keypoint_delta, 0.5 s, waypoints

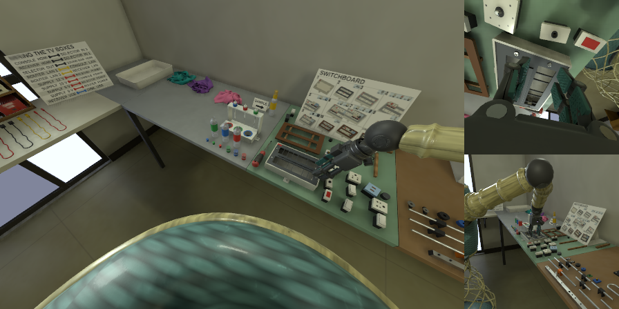R 358 516 345, -27 95 16, -50 1 -87, 50. Base. Camera 602, 0 77 63, 100 0 0

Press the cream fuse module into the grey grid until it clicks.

R537516484487500494502499487 B500500500
